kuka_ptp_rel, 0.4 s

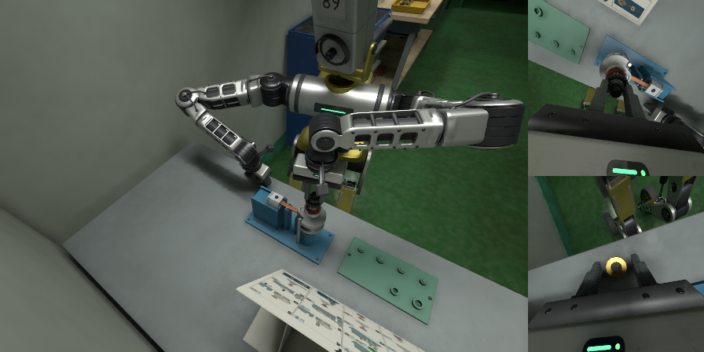R joints 79 70 -106 138 -92 77 -95, 204 -215 18, -32 10 -94, 30 95 0, 53. L joints 122 18 -103 98 -60 84 78, 388 22 242, 0 0 -100, 5 -100 0, 29. Torso joints 347. Base. Camera 786 74 764, -60 -29 -75, -38 92 -5

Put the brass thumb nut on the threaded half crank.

R: PTP_REL {A1 -0.07, A2 0.00, A3 0.02, A4 -0.10, A5 0.04, A6 0.01, A7 -0.10}
R: GRIP(24.3)
L: GRIP(0.0)
